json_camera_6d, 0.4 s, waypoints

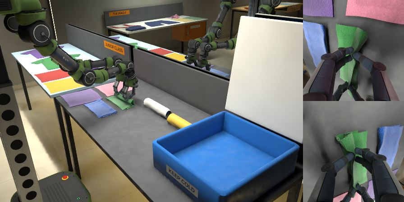R -168 -18 1922, -26 94 21, -77 -7 -63, 0, tips 0 -8 145, 12 10 147, -12 9 146. L -244 -64 2026, -26 94 21, 77 7 64, 0, tips 0 7 144, 12 -8 146, -12 -8 146. Base. Camera 1644, -4 -91 -42
{"right": {"position": [-0.168, -0.018, 1.922], "rotation": [0.583, 0.326, -0.744, -0.769, -0.073, -0.635], "gripper": 0.000, "thumb": [0.000, -0.008, 0.145], "index": [0.012, 0.010, 0.147], "middle": [-0.012, 0.009, 0.146]}, "left": {"position": [-0.244, -0.064, 2.026], "rotation": [-0.586, -0.325, 0.742, 0.767, 0.073, 0.638], "gripper": 0.000, "thumb": [0.000, 0.007, 0.144], "index": [0.012, -0.008, 0.146], "middle": [-0.012, -0.008, 0.146]}, "base": [0.000, 0.000, 0.000]}

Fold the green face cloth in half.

{"right": {"position": [-0.150, 0.000, 1.943], "rotation": [0.583, 0.324, -0.745, -0.776, -0.050, -0.629], "gripper": 0.000, "thumb": [0.000, 0.017, 0.130], "index": [0.012, -0.010, 0.137], "middle": [-0.012, -0.010, 0.137]}, "left": {"position": [-0.226, -0.046, 2.048], "rotation": [-0.586, -0.323, 0.743, 0.773, 0.051, 0.632], "gripper": 0.000, "thumb": [0.000, -0.016, 0.130], "index": [0.012, 0.010, 0.136], "middle": [-0.012, 0.011, 0.137]}, "base": [0.000, 0.000, 0.000]}
